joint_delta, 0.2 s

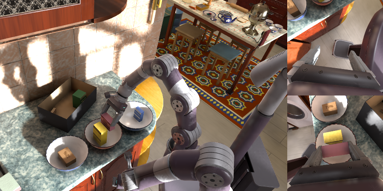R joints 42 21 23 103 51 43 52, 418 -356 1025, 38 37 -85, 69 -72 0, 79. L joints -15 -1 9 137 44 37 72, 288 28 1096, -1 -43 -90, -100 -4 3, 94. Torso joints 763. Camera 352 520 2003, -8 -74 -66, -99 -3 15

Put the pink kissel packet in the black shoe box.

R498490482499485511544498 L500500500500501500499500
